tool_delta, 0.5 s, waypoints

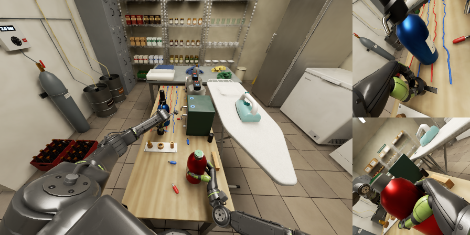R 106 579 316, -73 9 68, 68 0 73, 90, tips 16 -12 122, 21 94 127, 4 93 126, -12 93 122, -27 92 108. L -119 613 621, 0 100 1, 54 1 -84, 19, tips 15 -27 124, 24 -61 125, 7 -60 125, -10 -40 63, -21 -39 56. Base. Head 30 39. Camera 691, 0 64 77, 100 0 0

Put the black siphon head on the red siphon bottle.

R500500500500500500485t494518502i500489501m500485499r500494500l500497501 L509654374500500500485t502483495i498509497m499508497r500499495l500499495 B500500500 E500500
